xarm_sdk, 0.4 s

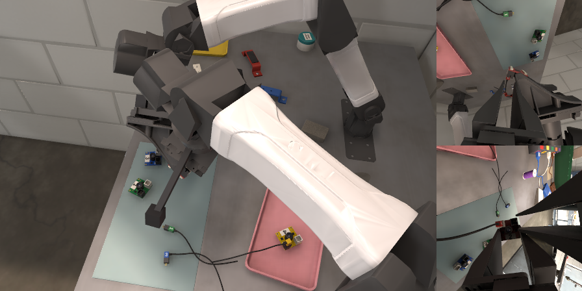R 449 -35 138, 3 72 -69, 5 69 72, 37. L 429 -19 164, 4 -49 -87, 89 -38 26, 19. Camera 343 302 661, 7 -59 -80, -99 -14 2
right.set_servo_cartesian([449.3, -34.7, 137.8, 133.6, -1.0, 176.7])
right.set_gripper_position(417)
left.set_servo_cartesian([429.1, -19.4, 164.0, 163.6, 24.8, 60.0])
left.set_gripper_position(214)

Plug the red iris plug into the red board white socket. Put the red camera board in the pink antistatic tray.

right.set_servo_cartesian([394.6, -36.6, 97.1, 150.5, -7.2, 173.5])
right.set_gripper_position(304)
left.set_servo_cartesian([439.7, 12.9, 135.8, 170.9, 23.4, 66.5])
left.set_gripper_position(224)
